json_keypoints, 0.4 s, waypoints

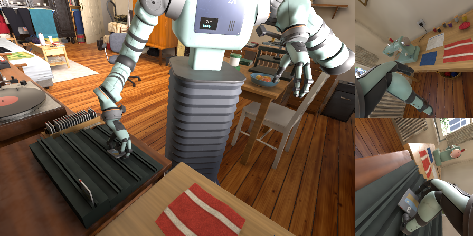R 343 -369 787, 25 -26 -93, 71 70 -1, 37, tips 13 5 95, 13 73 96, 5 37 63. L 389 114 1060, 0 0 -100, -100 0 0, 81, tips 13 10 103, 18 -89 104, 3 -90 105. Base. Camera 807 -256 1217, -84 15 -52, 13 99 7
{"right": {"points": [313.3, -337.5, 898.8, 323.1, -389.2, 787.2, 363.9, -349.1, 786.9], "thumb": [13.0, 5.0, 94.8], "index": [12.6, 73.3, 95.5], "middle": [5.4, 36.5, 62.7]}, "left": {"points": [389.2, 113.6, 1179.8, 338.7, 113.5, 1059.9, 439.3, 113.6, 1059.7], "thumb": [12.7, 10.3, 103.3], "index": [17.8, -89.1, 104.3], "middle": [3.5, -89.6, 105.2]}, "base": [0.0, 0.0, 0.000]}

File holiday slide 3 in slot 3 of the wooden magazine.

{"right": {"points": [313.5, -337.7, 896.7, 325.9, -386.9, 785.1, 361.5, -351.9, 784.8], "thumb": [13.0, 10.0, 90.8], "index": [12.6, 68.3, 91.5], "middle": [4.5, 36.5, 62.8]}, "left": {"points": [389.3, 113.7, 1179.5, 338.9, 113.6, 1059.6, 439.5, 113.7, 1059.5]}, "base": [0.0, -0.1, 0.000]}
